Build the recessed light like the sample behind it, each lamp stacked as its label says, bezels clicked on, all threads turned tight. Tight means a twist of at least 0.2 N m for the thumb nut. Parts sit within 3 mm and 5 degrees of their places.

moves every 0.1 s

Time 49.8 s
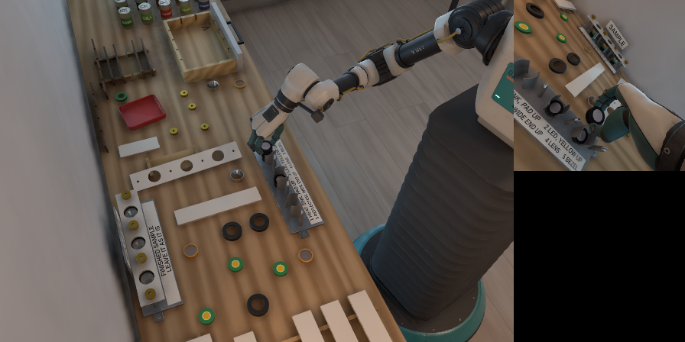C553 R509760471494600508417499444031t515524624i524570626m506570625r490543556l478542551e595734524

B516543479
B519551475
B522559471
B523562469
B524564467
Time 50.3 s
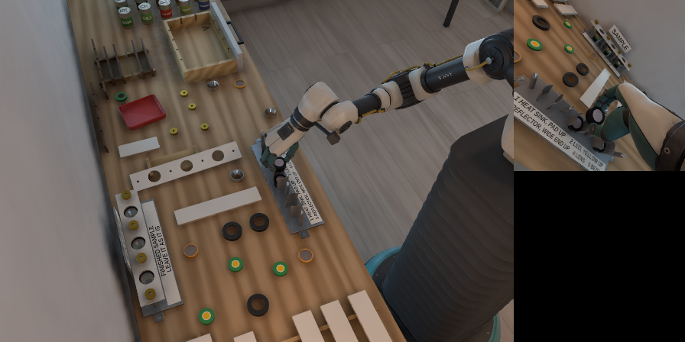C553 R519760454495599509412500453031t515524624i524570626m506570625r490543556l478542551e608734501

B523563468
B523562469
B521558471
B519551474
B516543478
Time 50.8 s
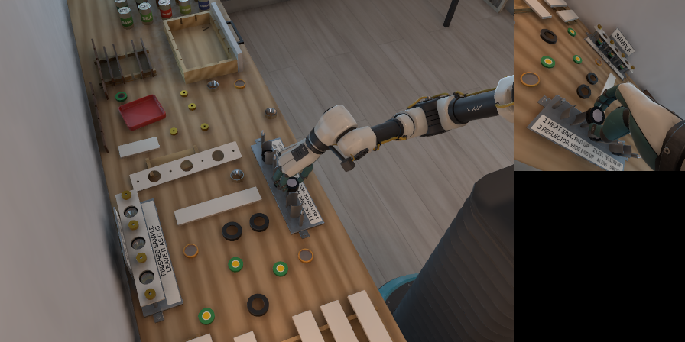C553 R526760437496599510407500462031t515524624i524570626m506570625r490543556l478542551e620734475

B512533483
B508522489
B503510495
hold
hold
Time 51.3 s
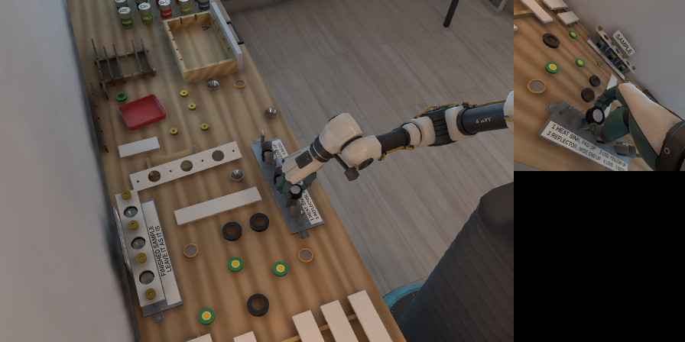C553 R528760434496599510406500465031t515524624i524570626m506570625r490543556l478542551e624734466

hold
hold
hold
Rt505534488i498481494
hold
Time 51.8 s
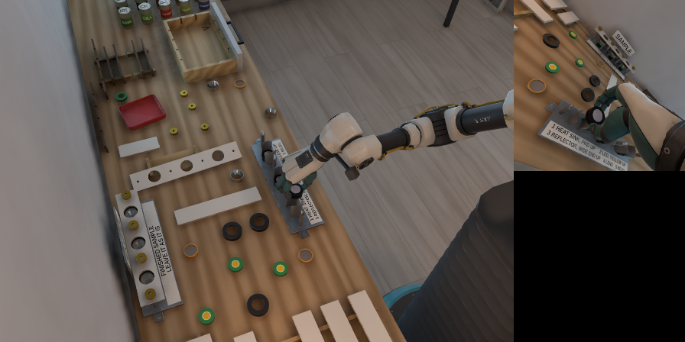C553 R528760433496599510406500465031t515524624i524570626m506570625r490543556l478542551e624734465

hold
R501503501
R502507500500501500500
R502509499
R501508499
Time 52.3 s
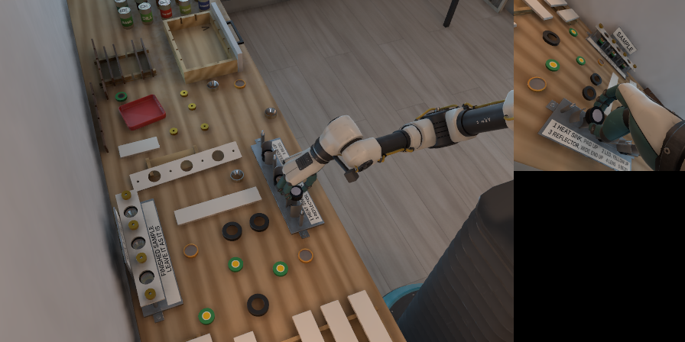C553 R528763434497599510406500466031t516524624i524570625m506570625r490543556l478542551e625735465

R500505499
hold
hold
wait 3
R501497499
hold
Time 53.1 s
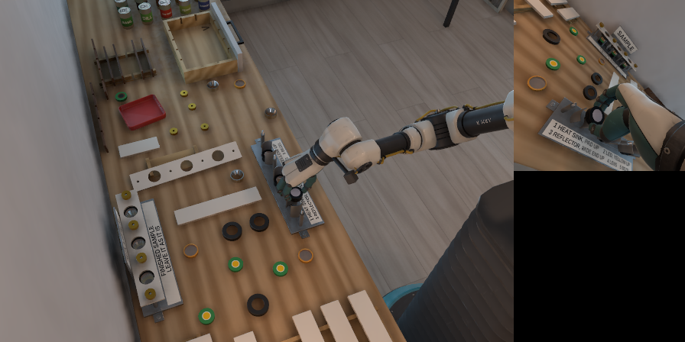C553 R528764434496599510406500466031t516524624i524570625m506570625r490543556l478542551e625736464

hold
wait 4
R500503499
R500508498
R501510498
R501510498
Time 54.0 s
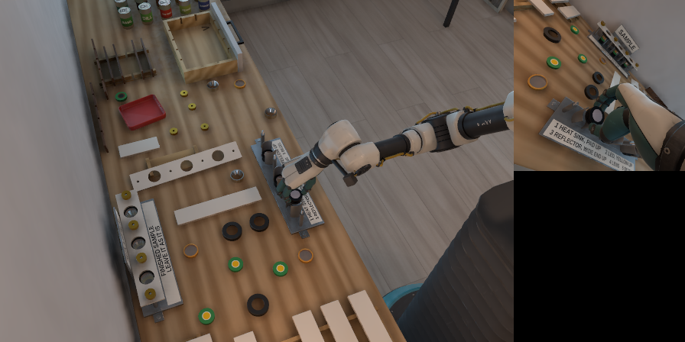C553 R528767434497599510406500466031t516524624i524570625m506570625r490543556l478542551e626737462

R501515499
R500522499
R501526499
R501525499
R501519499
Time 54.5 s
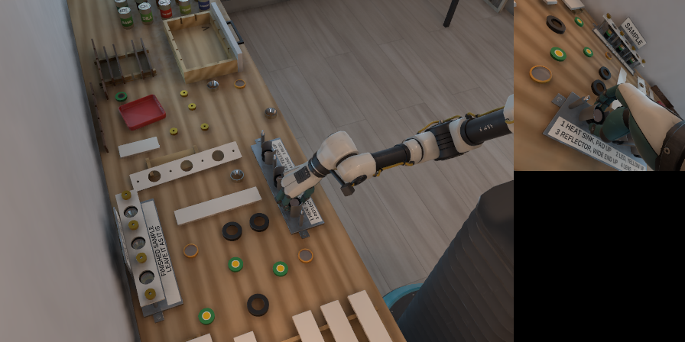C553 R528778434497599510406500466031t516524624i524570625m506570625r490543556l478542551e629740458

R501511499
R501504499
hold
R501499499
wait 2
Rt501518495i498490497m500492497
Rt501500500i500499500m500499500
